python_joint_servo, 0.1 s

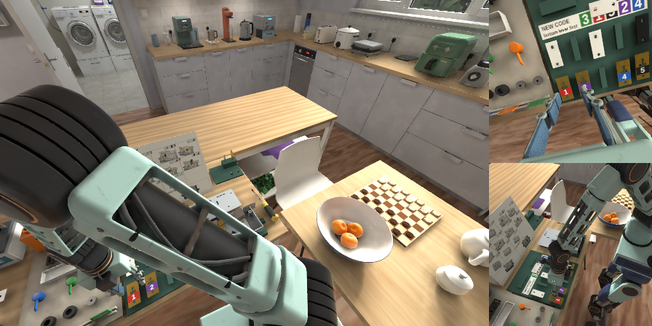R joints -57 39 -3 112 5 29 43, 293 362 90, -1 -1 -100, 12 -99 0, 48. Torso joints 430. Base. Camera -4 104 771, 67 -27 -69, -37 -93 0
arm.servo_j([-0.987, 0.685, -0.058, 1.963, 0.083, 0.506, 0.749])
arm.gripper.move(0.048)
torso.move(0.430)
base.move(0.000, 0.000, 0.000)

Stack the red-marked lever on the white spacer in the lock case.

arm.servo_j([-0.998, 0.735, -0.050, 1.931, 0.090, 0.481, 0.761])
